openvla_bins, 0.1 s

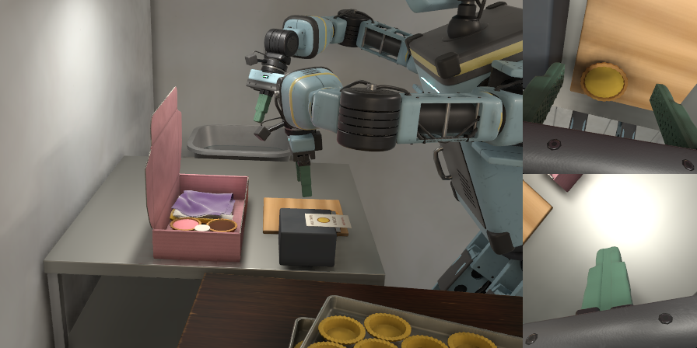R -6 -149 1565, -29 96 0, -80 -24 55, 0. L 95 20 1311, 11 93 36, -5 -35 93, 83. Base. Camera 580, 3 -94 -35

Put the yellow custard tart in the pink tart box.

128 128 128 128 128 128 0 135 132 130 128 135 130 192 128 128 128
